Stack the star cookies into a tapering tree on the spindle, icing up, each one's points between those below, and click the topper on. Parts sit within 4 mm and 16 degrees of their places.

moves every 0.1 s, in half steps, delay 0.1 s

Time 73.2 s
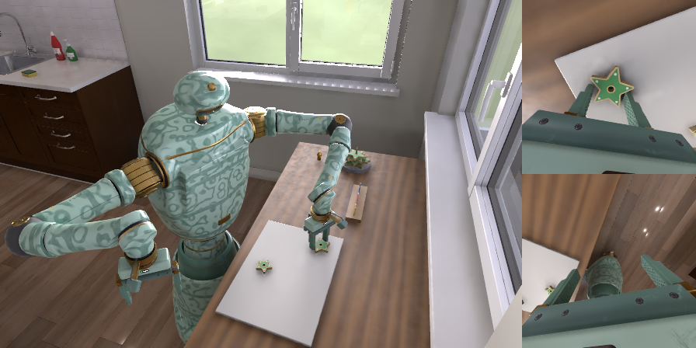C534 R429683387499600500404499471110e358642398 L544733476500600500419500441054e566645536

L499500502500500500497
hold
L500498500500500500497
L500498500
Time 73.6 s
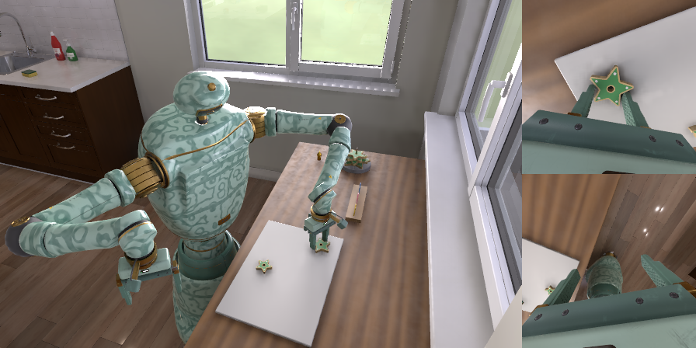C534 R429683387499600500404499471110e358642398 L544733476500600500419500441049e566645537

L500498500500500500497
hold
L500500500500500500497
hold
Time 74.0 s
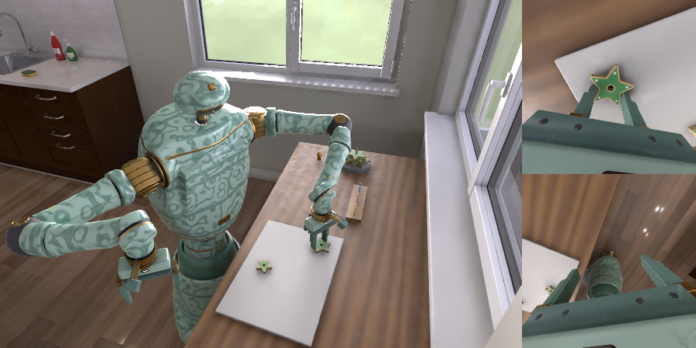C534 R429683387499600500404499471110e358642398 L544733476500600500419500441044e566645537

L499498502
L500488503500500500497
L502476507
L507458519500496500500
L515442536500494500500
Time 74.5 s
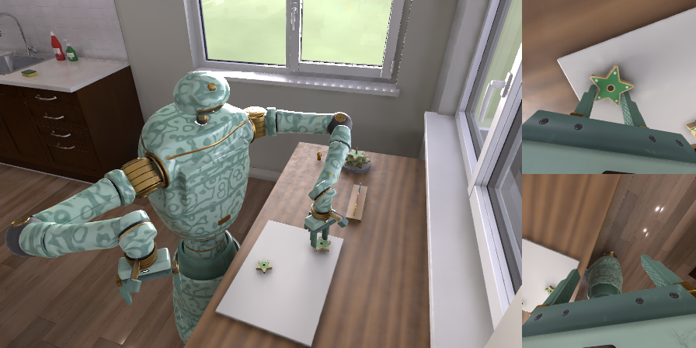C534 R429683387499600500404499471110e359642398 L544731476500600500419500441044e566644538

L523430553500490500500
L530426570500488500500
L536432585500484500500
L539442593502482501500
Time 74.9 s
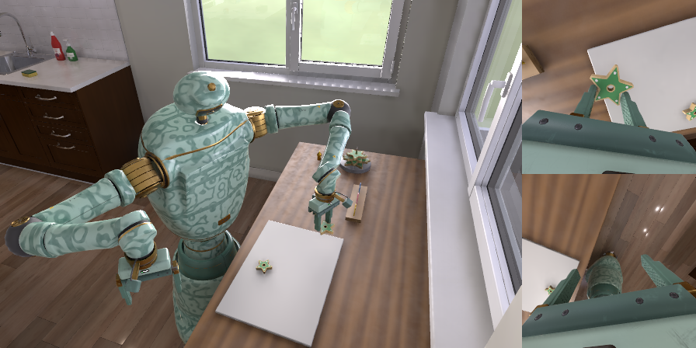C534 R429683387499600500404500471110e358642398 L549717486500600499423500436044e566636552

L543456598503482500500
L545468603503482500500
L545480608503480500500
L548490611502480501500
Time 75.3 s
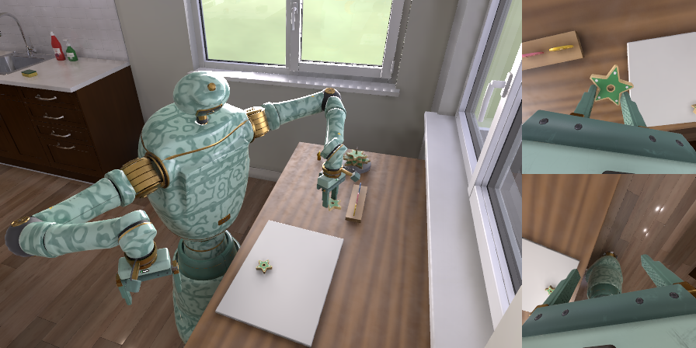C534 R429683387499600500404500471110e358642398 L557707506500600499432499427044e561636577

L548496611502480501500
L550500612501478498500
L548500611501478498500
L548500611503480500500
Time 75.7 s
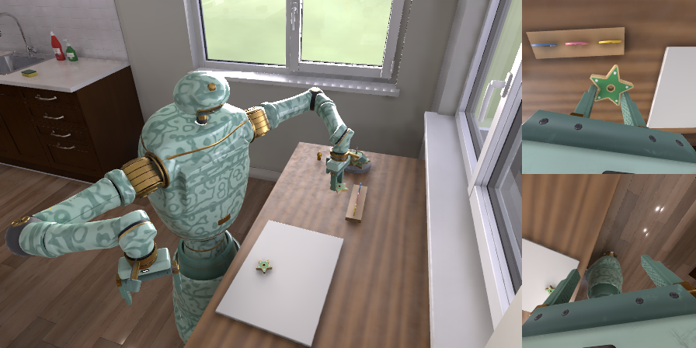C534 R429683387499600500404500471110e358642398 L567706528500600499443499418044e549644598

L548502611503480500500e438544552
L547502612503478500500
L547502612503478500500
L547500612503480500500
